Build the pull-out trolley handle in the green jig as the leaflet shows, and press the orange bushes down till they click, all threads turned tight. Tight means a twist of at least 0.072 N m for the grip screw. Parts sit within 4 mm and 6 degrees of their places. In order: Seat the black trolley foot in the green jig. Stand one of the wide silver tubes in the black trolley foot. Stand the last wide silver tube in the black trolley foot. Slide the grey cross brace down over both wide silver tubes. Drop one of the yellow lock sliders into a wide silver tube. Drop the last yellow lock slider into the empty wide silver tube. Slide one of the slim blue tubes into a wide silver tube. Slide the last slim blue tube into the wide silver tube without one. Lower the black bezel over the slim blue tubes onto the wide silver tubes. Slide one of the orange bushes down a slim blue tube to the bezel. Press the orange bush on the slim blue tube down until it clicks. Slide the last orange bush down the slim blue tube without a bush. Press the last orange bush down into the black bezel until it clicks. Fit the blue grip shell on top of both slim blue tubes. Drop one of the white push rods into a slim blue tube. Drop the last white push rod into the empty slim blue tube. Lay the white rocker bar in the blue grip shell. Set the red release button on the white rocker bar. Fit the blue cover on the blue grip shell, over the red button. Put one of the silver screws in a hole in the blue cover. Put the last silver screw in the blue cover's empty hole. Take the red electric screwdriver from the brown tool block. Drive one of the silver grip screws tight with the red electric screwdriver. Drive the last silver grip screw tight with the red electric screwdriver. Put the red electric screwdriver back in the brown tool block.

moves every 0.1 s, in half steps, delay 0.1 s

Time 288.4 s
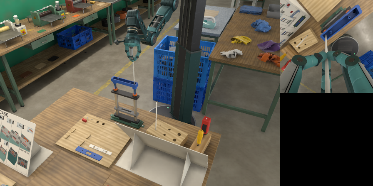C536 R484656559499600500513501599001t500492652i507504652m491505653e509647615

Ri485494491m516493491
Ri485494491m516493491
R500502500i485494491m516493491
R500516500i485494491m516493491
R502536500i485494491m516493491
R502560500i485494491m516493491
R502576500i485494491m516493491
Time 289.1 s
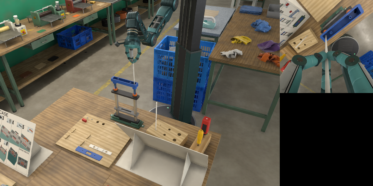C536 R484660559499600500513500599001t500492652i507504652m492505653e510650616

R502584500502500502500i485494491m516493491
R502584500i485494491m516493491
R504586499500500502500i485494491m516493491
R504582499i484494491m516493491
R502566500i484494491m516493491
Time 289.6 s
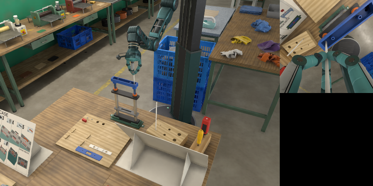C536 R484681559499600501513499599001t500492652i507504652m492505653e515662622

R500548500i484494491m516493491
R500534500i484494491m516493490
R502524500500500502500i484494491m516493490
R502516500i484494491m516493491
R502514500i484494491m516493491
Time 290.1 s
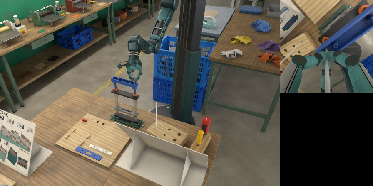C536 R485693558498600501513499599001t500492652i507504653m492505653e517667626

Ri484494491m516493491
Ri484494491m516493491
R498500500i484495491m516493491
Ri484495490m516493490
Rt500507496i488496493m512495493
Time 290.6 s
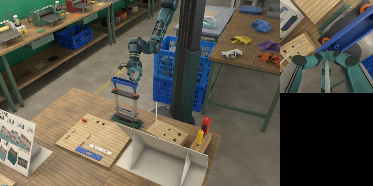C536 R485695558497600501513499599001t500492652i507504653m492505653e518668626

Rt500502499i496499498m504498498
Rt500499500i501500500m499500500
Rt500499500m499501500
Rt500498500i501501500m499501500
Rt500498500i502501500m498501500
Rt500495500i505503500m496502500
Rt500493500i506504499m495503499
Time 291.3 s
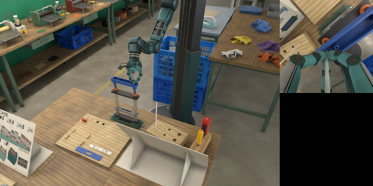C536 R485695558497600501513500599007t500489652i510506653m489506653e518668626

hold
hold
hold
hold
R502478500
R503454495500498500500t500503499i496498498m504497498
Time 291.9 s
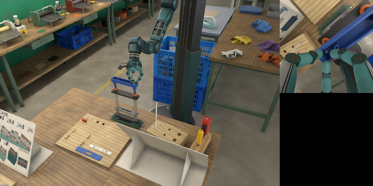C536 R485695558497600501513500599019t500483652i515509652m484509652e518668626

R515428480500492498500t500501500i499500500m501499500
R531416463500486498500t500503499i497498499m504498499
R547414447500480498500t500506498i493496497m507496497
R558424437500478500500t500499501i501501501m499501501
R565434432500476498500
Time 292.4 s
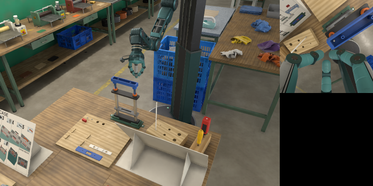C536 R491678552498600500504500600010t500486651i512507651m489507651e517658617

R571438432500474498500
R576440433500474498500
R578446439500476498500t500499500
R570454448500480498500
R557464460498484500500
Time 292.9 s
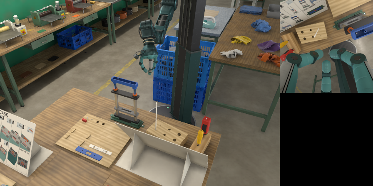C536 R509662534500600501482499598017t500483653i515508652m486508653e524640604

R539476472498488500500
R524484483498492498500
R513490490
R507494495500498500500
hold
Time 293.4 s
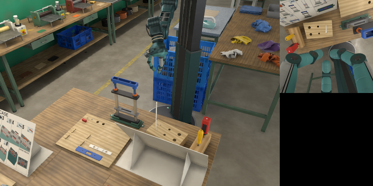C536 R519656527500600500473500596017t500483653i515508652m486508653e528631600

hold
R502502500
hold
hold
R498506502
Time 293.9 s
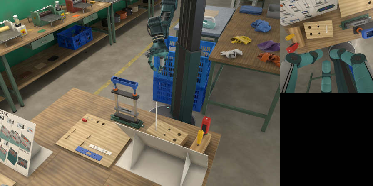C536 R520656527500600500472500596017t500483653i515508652m486508653e529630600

R500514502e498516500
R500526500e498528500
R500538500e500538500
R500546500e500544502
R500550500e500548502
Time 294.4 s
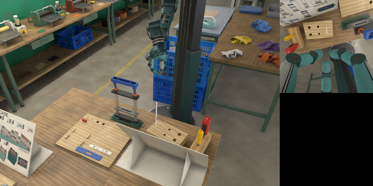C536 R520661527500600500472500596017t500483653i515508652m486508653e529635600

R500548500e500546500
R500544500e498544500
R500542500e498544500
R500546500e498546500
R500544500e498544500
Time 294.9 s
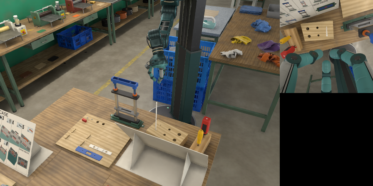C536 R520673527500600500472500596017t500483653i515508652m486508653e529647600

R500542500e498544500
R500542500e498544500
R500544500e498546500
R500548500e498548500
R500548500e500550500
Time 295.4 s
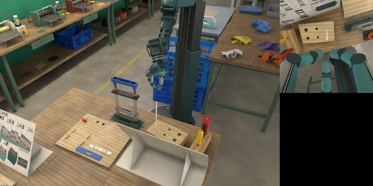C536 R520685527500600500472500596017t500483653i515508652m486508653e529659600

R500548502e500550500
R500546500e498546500
R500546500e498546500
R500546500e498546500
R500544500e498546500
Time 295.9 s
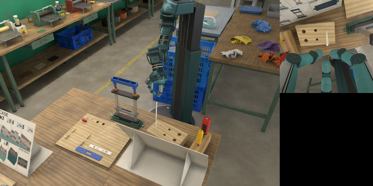C536 R520698527500600500472500596017t500483653i515508652m486508653e529672600

R500536500e498540498
R500524500e498530498
R500512502
hold
hold
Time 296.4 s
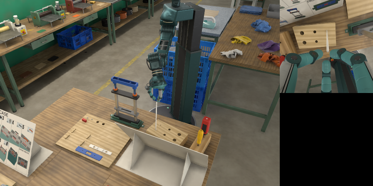C536 R520706527500600500472500596017t500483653i515508652m486508653e529680600

hold
hold
R496520501
R494540501
R494562501
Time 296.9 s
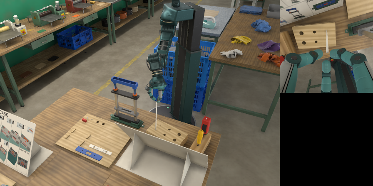C536 R519708527500600500472500596017t500483653i515508652m486508653e529681600

R496572501
R498580500
R500578500
R502572500
R500560500
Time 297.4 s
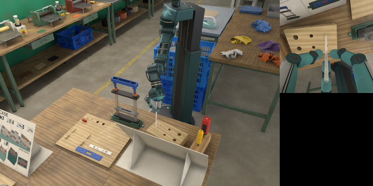C536 R519727527500600500472500596017t500483653i515508652m486508653e529691603

R500544500
R500528500
R500520502
R500514500
hold
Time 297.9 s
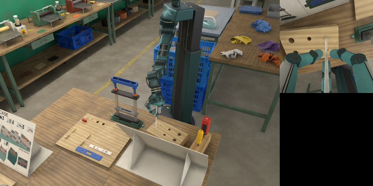C536 R519736527500600500472500596017t500483653i515508652m486508653e530696605

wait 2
Rt500503500i498499500m503499500
Rt500505500i496498500m504497500
Rt500505500m505497500
Rt500505500i496498500m505497500
Rt500505500i496498500m505497500
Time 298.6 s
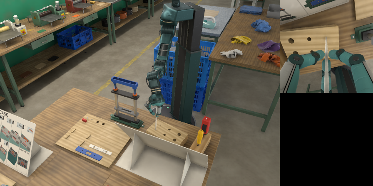C536 R519736527500600500472500596009t500487653i512507652m489506653e530697605

Rt500505500i496498500m505497500
Rt500501500i496498500m501500499
Rt500503498i498499498m504497497
Rt500507496i493496495m510494494
Rt500509495i490494494m513493493
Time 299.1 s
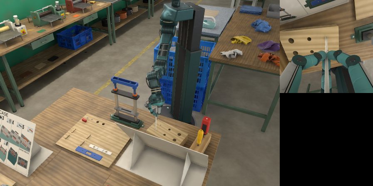C536 R519736527500600500472500596003t500491653i509505653m491505653e530697605

hold
hold
R500482500
R500460500
R500430500
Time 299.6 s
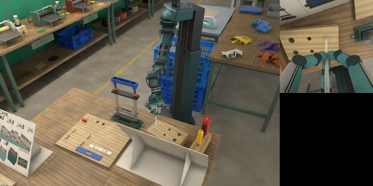C536 R519734527500600500472500596001t500492652i508505652m492504653e530696605

R498412502
R490398503
R481396509
R469396512500502498500
R460398516500504498500
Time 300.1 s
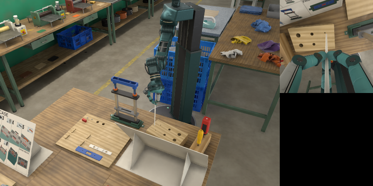C536 R516711528500600500472500596001t500492652i508505652m492504653e528686602

R454402520500506500500
R451404523502508500500
R449404525502508500500
R445406528500508500500
R444410530500508500500
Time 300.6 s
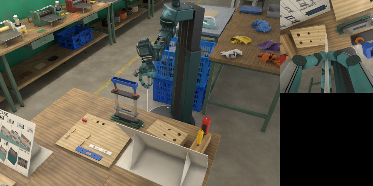C536 R504685534500600500478500598001t500492652i508505652m492504653e519669600

R440414533500508500500
R438414537500508500500
R437418539500510500500
R435422543500512502500
R432426548500512502500
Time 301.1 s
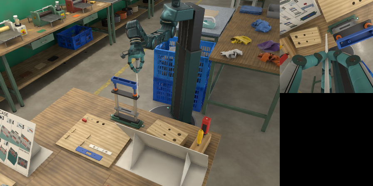C536 R488663543500600500486500599001t500492652i508505652m492504653e510650604

R429432552500512500500
R427440557500514500500
R426450563500514500500
R425458569500516500500
R425472573500516500500
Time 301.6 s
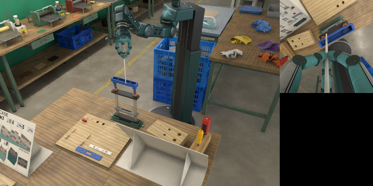C536 R470648557500600500498500600001t500492652i508505652m492504653e501633614

R430486574500518500500
R442498565500514500500
R455506553502512500500
R471510536502508502500
R483510523500506502500
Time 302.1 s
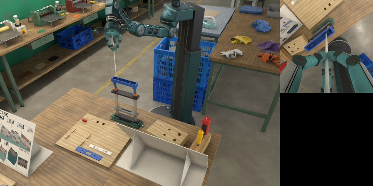C536 R454645574500600500511500599001t500492652i508505652m492504653e490635623

R492508513
R495504507
R497502505
hold
hold
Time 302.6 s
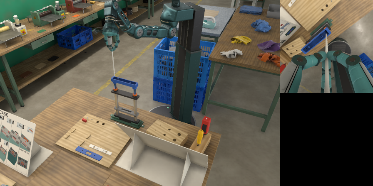C536 R452647577500600500513500599001t500492652i508505652m492504653e488638624

hold
R499514496
R501530496i490494494m510493494
R501536496
R500534498
R500524500
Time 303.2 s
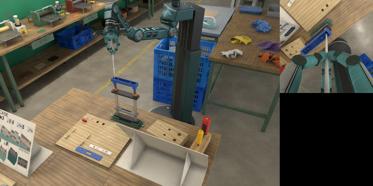C536 R452652576499600500513500599001t500492652i508505652m492504653e487644623

R500514502
R500508502
R500510500
hold
hold
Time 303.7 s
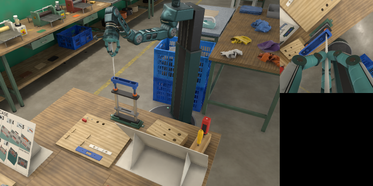C536 R452656576500600500513500599001t500492652i508505652m492504653e486649623

hold
hold
R500518502
R500538500
R500562500502502498500
R500576498
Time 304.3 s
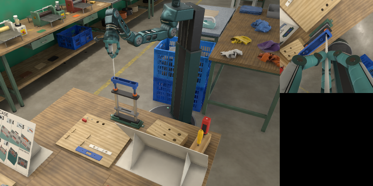C536 R452660576499600500513501599001t500492652i508505652m492504653e486653622

R500586500
R500586500
R500586500
R500582500
R500566500
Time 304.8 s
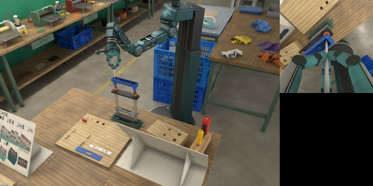C536 R452681576500600500513500599001t500492652i508505652m492504653e487673623

R500548500
R500532500
R500524500
R500518500
R500514500
